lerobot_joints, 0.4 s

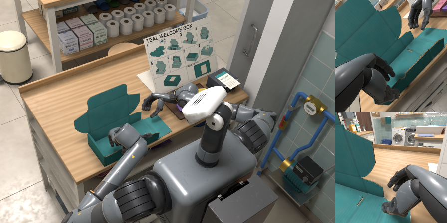R joints 20 58 -36 102 70 -33 38, 602 -197 58, -3 62 -79, 100 6 1, 40, tips 17 18 124, 26 75 125, 6 75 124, -15 75 121. L joints 22 33 -52 127 9 -89 57, 463 31 96, -3 -1 -100, -98 19 3, 30, tips 17 -24 123, 26 -71 124, 6 -70 125, -15 -71 121. Torso joints 745. Base. Camera -357 536 1357, 51 -45 -73, -57 -81 10
{"right_j1.pos": 20.0, "right_j2.pos": 58.4, "right_j3.pos": -35.8, "right_j4.pos": 102.0, "right_j5.pos": 70.3, "right_j6.pos": -33.3, "right_j7.pos": 37.5, "right_grip.pos": 42, "right_thumb_x.pos": 17.1, "right_thumb_y.pos": 18.4, "right_thumb_z.pos": 123.7, "right_index_x.pos": 26.1, "right_index_y.pos": 74.7, "right_index_z.pos": 124.8, "right_middle_x.pos": 5.6, "right_middle_y.pos": 74.8, "right_middle_z.pos": 124.2, "right_ring_x.pos": -15.1, "right_ring_y.pos": 75.0, "right_ring_z.pos": 121.2, "left_j1.pos": 21.9, "left_j2.pos": 32.9, "left_j3.pos": -52.5, "left_j4.pos": 127.2, "left_j5.pos": 9.3, "left_j6.pos": -88.7, "left_j7.pos": 56.5, "left_grip.pos": 32, "left_thumb_x.pos": 17.0, "left_thumb_y.pos": -23.5, "left_thumb_z.pos": 123.3, "left_index_x.pos": 25.7, "left_index_y.pos": -70.6, "left_index_z.pos": 124.3, "left_middle_x.pos": 5.6, "left_middle_y.pos": -70.4, "left_middle_z.pos": 124.7, "left_ring_x.pos": -14.7, "left_ring_y.pos": -70.7, "left_ring_z.pos": 121.2, "t1.pos": 745.0, "forward.pos": 0.0, "left.pos": 0.0, "turn_left.pos": 0.0}

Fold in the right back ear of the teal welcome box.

{"right_j1.pos": 20.0, "right_j2.pos": 58.5, "right_j3.pos": -35.7, "right_j4.pos": 102.0, "right_j5.pos": 70.4, "right_j6.pos": -33.3, "right_j7.pos": 37.4, "right_grip.pos": 42, "right_thumb_x.pos": 17.1, "right_thumb_y.pos": 18.6, "right_thumb_z.pos": 123.8, "right_index_x.pos": 26.0, "right_index_y.pos": 74.2, "right_index_z.pos": 124.8, "right_middle_x.pos": 5.6, "right_middle_y.pos": 74.5, "right_middle_z.pos": 124.6, "right_ring_x.pos": -15.5, "right_ring_y.pos": 75.4, "right_ring_z.pos": 121.2, "left_j1.pos": 21.4, "left_j2.pos": 32.3, "left_j3.pos": -55.0, "left_j4.pos": 122.4, "left_j5.pos": 7.9, "left_j6.pos": -85.4, "left_j7.pos": 58.4, "left_grip.pos": 27, "left_thumb_x.pos": 17.0, "left_thumb_y.pos": -26.4, "left_thumb_z.pos": 123.3, "left_index_x.pos": 25.7, "left_index_y.pos": -68.4, "left_index_z.pos": 124.3, "left_middle_x.pos": 5.6, "left_middle_y.pos": -67.8, "left_middle_z.pos": 124.7, "left_ring_x.pos": -14.7, "left_ring_y.pos": -67.7, "left_ring_z.pos": 121.2, "t1.pos": 744.7, "forward.pos": 0.0, "left.pos": 0.0, "turn_left.pos": 0.0}
